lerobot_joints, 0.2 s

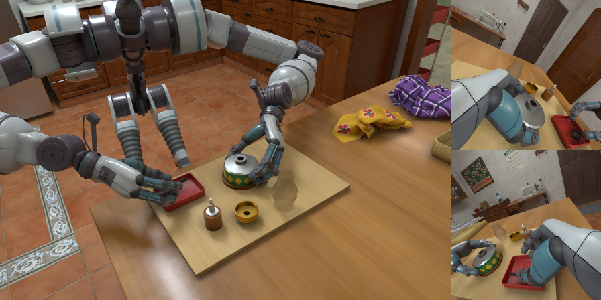R joints 121 64 -101 126 -130 17 -82, 657 -48 881, -8 82 -57, 99 13 4, 34, tips 21 31 154, 34 86 155, 9 86 155. L joints 55 67 -32 131 46 -30 94, 658 149 866, 17 -87 -47, -98 -19 -1, 84, tips 22 -7 153, 30 -111 155, 6 -111 155. Torso joints 294. Base. Camera 1278 -120 1388, -77 28 -57, 38 92 -7
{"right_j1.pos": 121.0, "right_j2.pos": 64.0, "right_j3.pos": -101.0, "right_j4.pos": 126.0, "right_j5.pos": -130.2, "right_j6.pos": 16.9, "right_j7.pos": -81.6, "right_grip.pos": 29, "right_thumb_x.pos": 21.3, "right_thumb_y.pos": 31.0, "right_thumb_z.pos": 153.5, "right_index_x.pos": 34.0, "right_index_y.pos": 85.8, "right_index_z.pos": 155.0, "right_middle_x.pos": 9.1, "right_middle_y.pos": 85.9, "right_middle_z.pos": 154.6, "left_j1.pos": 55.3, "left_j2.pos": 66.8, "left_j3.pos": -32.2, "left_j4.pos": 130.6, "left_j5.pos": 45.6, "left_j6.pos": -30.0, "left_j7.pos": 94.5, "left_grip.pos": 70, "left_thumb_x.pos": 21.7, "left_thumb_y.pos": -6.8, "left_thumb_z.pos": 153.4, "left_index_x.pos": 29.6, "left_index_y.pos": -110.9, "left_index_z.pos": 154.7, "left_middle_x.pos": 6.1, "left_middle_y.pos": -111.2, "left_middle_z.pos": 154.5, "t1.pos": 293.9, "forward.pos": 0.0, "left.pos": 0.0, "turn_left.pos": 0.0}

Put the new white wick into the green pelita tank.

{"right_j1.pos": 125.8, "right_j2.pos": 64.5, "right_j3.pos": -102.6, "right_j4.pos": 126.7, "right_j5.pos": -124.6, "right_j6.pos": 18.0, "right_j7.pos": -84.6, "right_grip.pos": 29, "right_thumb_x.pos": 21.3, "right_thumb_y.pos": 30.7, "right_thumb_z.pos": 153.5, "right_index_x.pos": 34.0, "right_index_y.pos": 85.9, "right_index_z.pos": 154.9, "right_middle_x.pos": 9.0, "right_middle_y.pos": 86.0, "right_middle_z.pos": 154.9, "left_j1.pos": 55.2, "left_j2.pos": 66.8, "left_j3.pos": -32.3, "left_j4.pos": 130.6, "left_j5.pos": 45.5, "left_j6.pos": -29.9, "left_j7.pos": 94.4, "left_grip.pos": 58, "left_thumb_x.pos": 19.1, "left_thumb_y.pos": -23.9, "left_thumb_z.pos": 153.1, "left_index_x.pos": 29.2, "left_index_y.pos": -99.9, "left_index_z.pos": 154.9, "left_middle_x.pos": 5.9, "left_middle_y.pos": -104.0, "left_middle_z.pos": 153.5, "t1.pos": 293.9, "forward.pos": 0.0, "left.pos": -0.1, "turn_left.pos": 0.0}
